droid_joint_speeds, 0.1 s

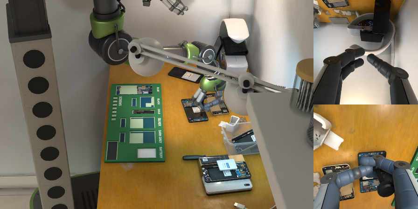R joints -15 -3 78 -12 -46 -156, 435 -133 46, -17 1 -99, -98 4 17, 0, tips 0 4 125, 12 -1 128, -12 4 128. L joints -18 -31 128 -46 -57 -61, 438 165 302, 71 -29 -64, 35 94 -4, 4, tips 0 11 146, 12 -10 147, -12 -10 147. Torso joints 792. Base. Camera -116 -1398 1054, 23 78 -58, 96 -28 0

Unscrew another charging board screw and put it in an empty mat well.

[0.00, -0.01, 0.05, 0.01, -0.04, -0.02, 1.00, 0.000, 0.000, 0.000, 0.000, 0.000, 0.000, 0.000, 0.000, 0.000, 0.00, 0.00, 0.00, 0.00, 0.00, 0.00, 0.96, 0.000, 0.000, 0.000, 0.000, 0.000, 0.000, 0.000, 0.000, 0.000, 0.000, 0.000, 0.000, 0.00]
